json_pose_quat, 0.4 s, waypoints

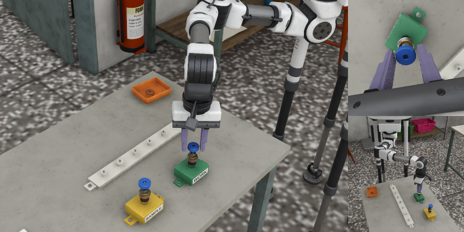R 799 242 99, 1 1 -100, 91 -42 0, 34. Base. Camera 1287 1010 909, -38 -68 -62, -89 46 4
{"arm": {"position": [0.799, 0.242, 0.099], "rotation": [0.002, -0.843, -0.537, -0.006], "gripper": 0.034}, "base": [0.000, 0.000, 0.000]}

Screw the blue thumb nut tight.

{"arm": {"rotation": [0.000, -0.525, -0.851, -0.007]}}
